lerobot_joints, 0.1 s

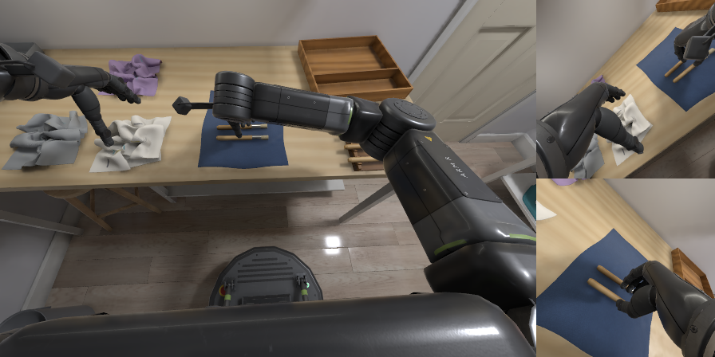R joints 84 10 -79 98 38 -95 79, 522 58 50, 0 0 -100, 100 2 0, 22, tips 15 29 124, 21 65 125, 4 66 125, -12 66 122, -28 68 109. L joints 105 77 -77 127 77 -75 42, 454 288 173, 0 0 -100, -99 17 0, 96, tips 15 12 123, 21 -106 124, 4 -106 125, -13 -107 122, -28 -104 102. Torso joints 175. Base. Head -3 54. Camera 150 -2 474, 44 -3 -90, -5 -100 1
{"right_j1.pos": 83.5, "right_j2.pos": 9.6, "right_j3.pos": -78.7, "right_j4.pos": 98.2, "right_j5.pos": 37.6, "right_j6.pos": -94.6, "right_j7.pos": 79.3, "right_grip.pos": 23, "right_thumb_x.pos": 15.1, "right_thumb_y.pos": 28.5, "right_thumb_z.pos": 124.5, "right_index_x.pos": 21.0, "right_index_y.pos": 65.4, "right_index_z.pos": 125.5, "right_middle_x.pos": 3.8, "right_middle_y.pos": 65.5, "right_middle_z.pos": 125.4, "right_ring_x.pos": -12.4, "right_ring_y.pos": 66.0, "right_ring_z.pos": 121.9, "right_little_x.pos": -27.6, "right_little_y.pos": 67.7, "right_little_z.pos": 109.3, "left_j1.pos": 104.5, "left_j2.pos": 76.6, "left_j3.pos": -77.1, "left_j4.pos": 127.0, "left_j5.pos": 76.8, "left_j6.pos": -75.1, "left_j7.pos": 42.3, "left_grip.pos": 100, "left_thumb_x.pos": 15.1, "left_thumb_y.pos": 12.0, "left_thumb_z.pos": 123.1, "left_index_x.pos": 21.1, "left_index_y.pos": -105.7, "left_index_z.pos": 124.2, "left_middle_x.pos": 4.0, "left_middle_y.pos": -106.2, "left_middle_z.pos": 125.3, "left_ring_x.pos": -12.5, "left_ring_y.pos": -106.9, "left_ring_z.pos": 121.6, "left_little_x.pos": -28.1, "left_little_y.pos": -104.4, "left_little_z.pos": 102.2, "t1.pos": 174.9, "forward.pos": 0.0, "left.pos": 0.0, "turn_left.pos": 0.0, "pan.pos": -3.1, "tilt.pos": 53.7}

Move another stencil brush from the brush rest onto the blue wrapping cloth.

{"right_j1.pos": 84.4, "right_j2.pos": 14.1, "right_j3.pos": -76.4, "right_j4.pos": 102.6, "right_j5.pos": 39.8, "right_j6.pos": -96.2, "right_j7.pos": 77.7, "right_grip.pos": 23, "right_thumb_x.pos": 15.2, "right_thumb_y.pos": 28.2, "right_thumb_z.pos": 124.5, "right_index_x.pos": 20.9, "right_index_y.pos": 65.9, "right_index_z.pos": 125.5, "right_middle_x.pos": 3.8, "right_middle_y.pos": 66.1, "right_middle_z.pos": 125.4, "right_ring_x.pos": -12.4, "right_ring_y.pos": 65.6, "right_ring_z.pos": 121.9, "right_little_x.pos": -27.6, "right_little_y.pos": 67.8, "right_little_z.pos": 109.3, "left_j1.pos": 104.5, "left_j2.pos": 76.6, "left_j3.pos": -77.1, "left_j4.pos": 127.0, "left_j5.pos": 76.8, "left_j6.pos": -75.1, "left_j7.pos": 42.4, "left_grip.pos": 100, "left_thumb_x.pos": 15.1, "left_thumb_y.pos": 12.0, "left_thumb_z.pos": 123.1, "left_index_x.pos": 21.1, "left_index_y.pos": -105.7, "left_index_z.pos": 124.2, "left_middle_x.pos": 4.0, "left_middle_y.pos": -106.2, "left_middle_z.pos": 125.3, "left_ring_x.pos": -12.5, "left_ring_y.pos": -106.9, "left_ring_z.pos": 121.6, "left_little_x.pos": -28.1, "left_little_y.pos": -104.4, "left_little_z.pos": 102.2, "t1.pos": 174.9, "forward.pos": 0.1, "left.pos": 0.1, "turn_left.pos": 0.0, "pan.pos": -3.1, "tilt.pos": 53.7}
